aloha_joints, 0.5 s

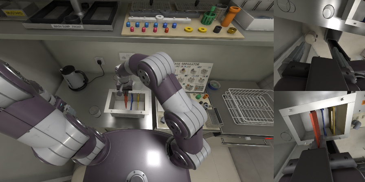R joints -39 33 16 87 1 44 39, 402 91 279, -1 0 -100, -1 -100 0, 8. L joints 54 -2 16 127 1 40 -54, 218 403 356, 1 -1 -100, 0 -100 1, 94. Torso joints 939. Base. Camera 12 6 902, 55 1 -83, 3 -100 0
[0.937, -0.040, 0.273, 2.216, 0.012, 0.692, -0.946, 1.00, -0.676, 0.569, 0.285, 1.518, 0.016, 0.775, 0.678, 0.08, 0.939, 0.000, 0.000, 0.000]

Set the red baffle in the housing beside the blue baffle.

[0.930, -0.048, 0.273, 2.223, 0.010, 0.692, -0.938, 1.00, -0.669, 0.565, 0.287, 1.523, 0.018, 0.773, 0.670, 0.01, 0.939, -0.001, 0.027, 0.002]
